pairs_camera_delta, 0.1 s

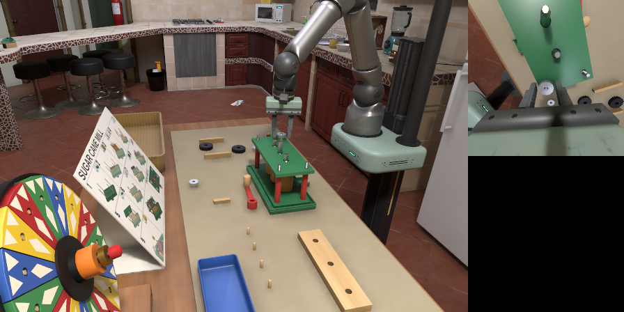R 157 -73 1134, 0 90 44, -100 -3 6, 37. Base. Camera 592, 1 -90 -45

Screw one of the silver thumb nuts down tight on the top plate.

position x=+0 y=+0 z=+0 rotation rx=+0.2 ry=-24.3 rz=-11.5 | base forward=+0 left=+0 turn_left=+0.0
